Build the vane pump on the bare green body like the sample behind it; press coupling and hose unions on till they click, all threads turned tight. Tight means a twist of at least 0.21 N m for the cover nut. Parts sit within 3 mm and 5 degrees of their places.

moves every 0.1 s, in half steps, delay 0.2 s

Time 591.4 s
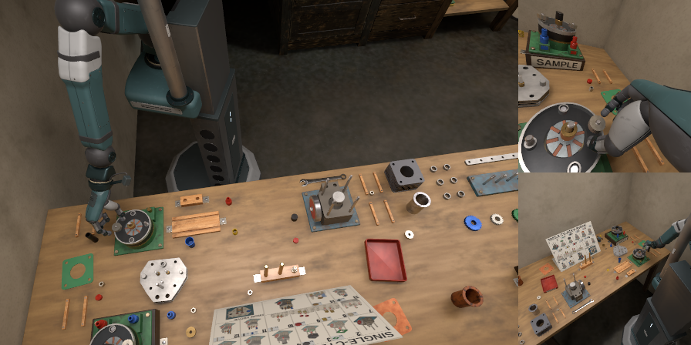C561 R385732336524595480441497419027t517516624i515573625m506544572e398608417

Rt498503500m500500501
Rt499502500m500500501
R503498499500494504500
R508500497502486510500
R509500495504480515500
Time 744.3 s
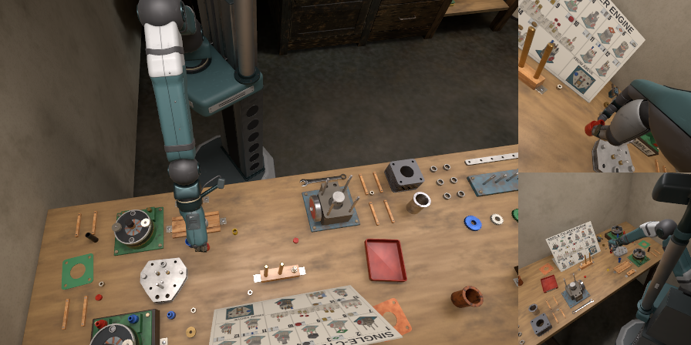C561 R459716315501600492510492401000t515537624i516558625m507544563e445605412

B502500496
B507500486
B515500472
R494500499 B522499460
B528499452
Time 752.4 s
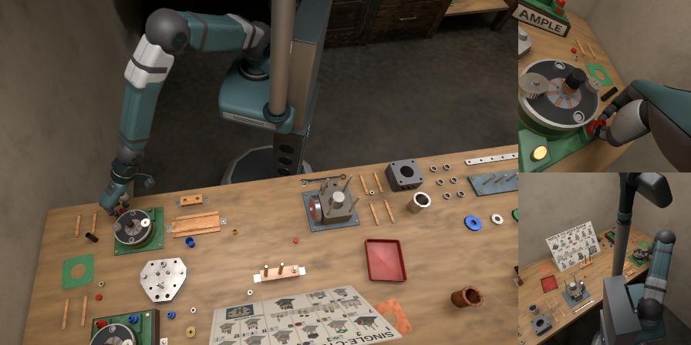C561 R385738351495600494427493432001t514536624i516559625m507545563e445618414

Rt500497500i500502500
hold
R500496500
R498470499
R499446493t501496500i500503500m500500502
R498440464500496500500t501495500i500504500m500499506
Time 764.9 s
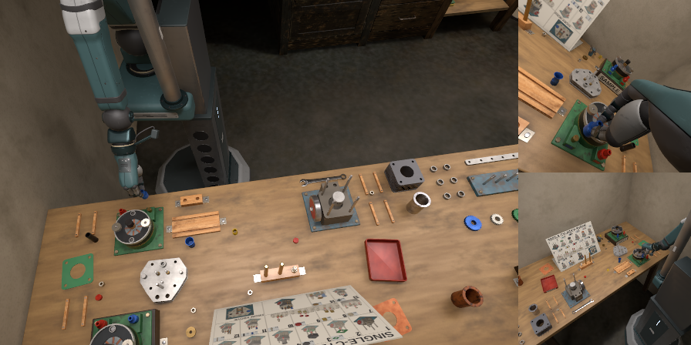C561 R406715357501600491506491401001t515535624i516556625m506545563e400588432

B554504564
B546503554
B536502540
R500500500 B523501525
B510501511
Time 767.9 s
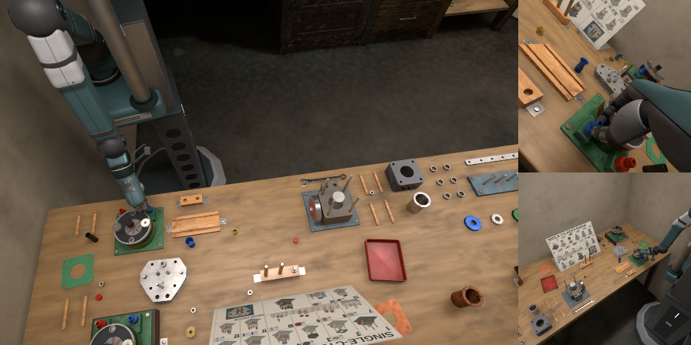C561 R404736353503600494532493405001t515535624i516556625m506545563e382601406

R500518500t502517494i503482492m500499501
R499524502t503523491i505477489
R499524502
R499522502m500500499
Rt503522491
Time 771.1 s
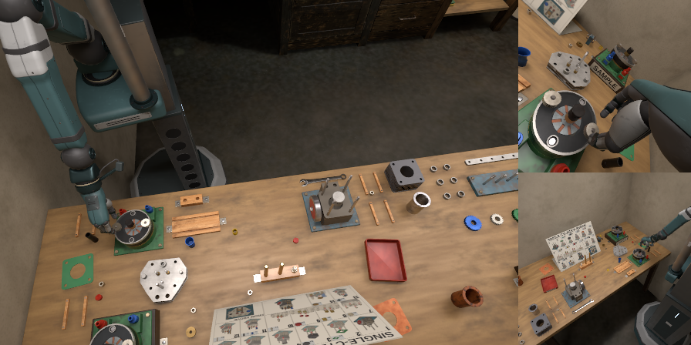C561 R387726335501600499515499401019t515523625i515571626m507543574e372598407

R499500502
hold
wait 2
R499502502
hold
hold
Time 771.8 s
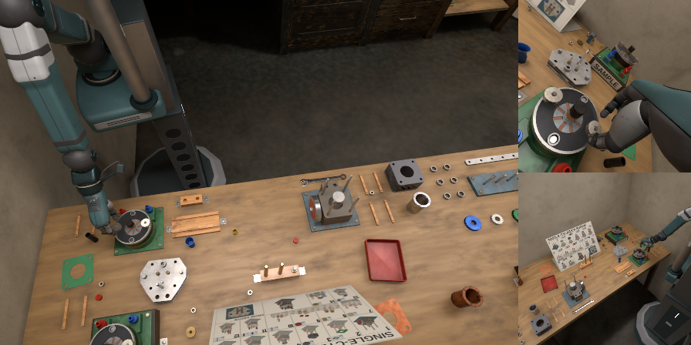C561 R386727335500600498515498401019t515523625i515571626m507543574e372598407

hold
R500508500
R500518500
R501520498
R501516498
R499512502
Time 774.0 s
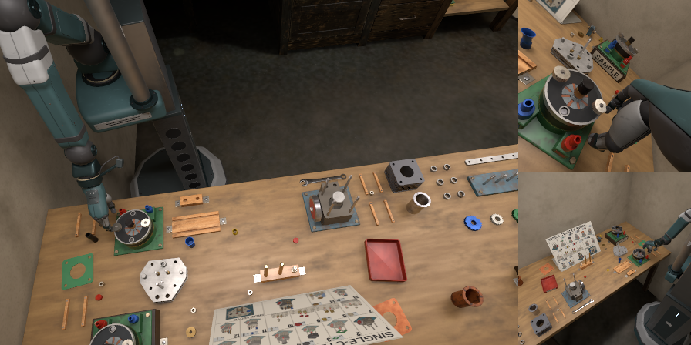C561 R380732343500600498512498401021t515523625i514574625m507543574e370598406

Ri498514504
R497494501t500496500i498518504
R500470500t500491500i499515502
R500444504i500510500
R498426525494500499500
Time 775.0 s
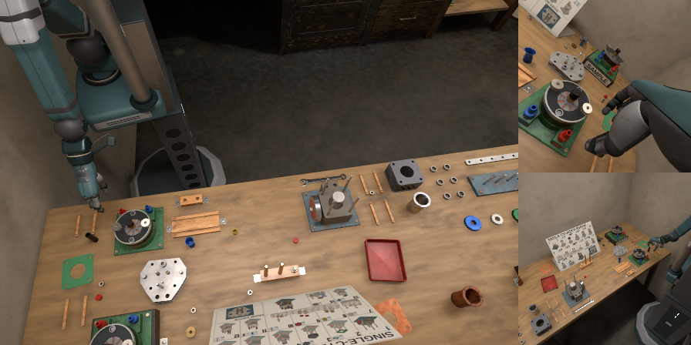C561 R379714351501600492511492401032t515514625i515579625m507543574e367586425

R499500502500500500500
hold
hold
hold
hold
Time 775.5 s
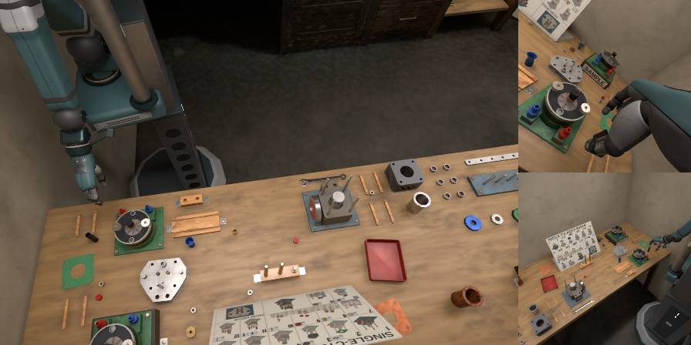C561 R379711354501599490511490401032t515514625i515579625m507543574e367584430

hold
hold
hold
hold
hold
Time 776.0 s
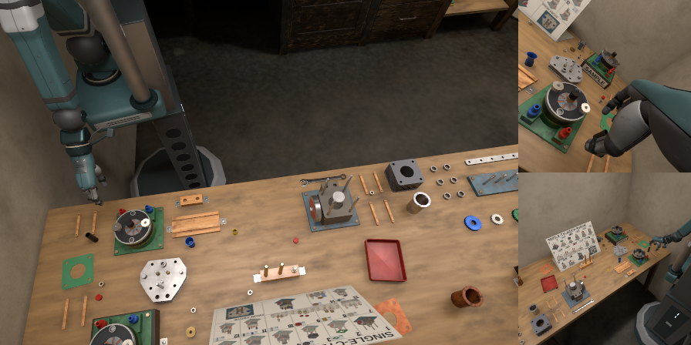C561 R379711354501599490511490401032t515514625i515579625m507543574e367585430

done
